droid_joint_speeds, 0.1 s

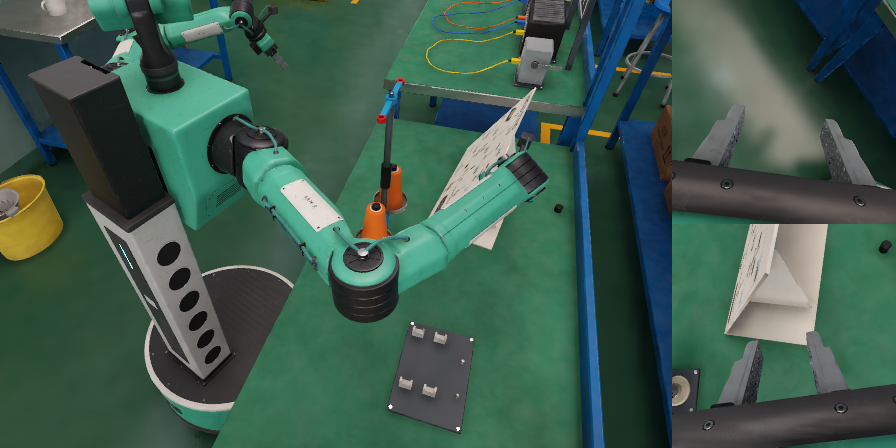R joints 79 116 -78 103 -57 60 -46, 399 -656 234, 58 29 -76, 44 -90 0, 40. L joints 76 55 -66 110 -109 77 27, 642 247 211, 47 -21 -86, -43 -90 -2, 68. Torso joints 514. Base. Camera -424 -847 921, 55 44 -71, 61 -79 -2

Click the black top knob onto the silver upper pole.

[0.26, -0.25, -0.82, -0.44, 0.44, -0.60, -0.72, 0.64, -0.02, 0.00, -0.01, 0.01, -0.02, -0.02, 0.00, 0.38, 0.012, 0.000, 0.000, 0.00]
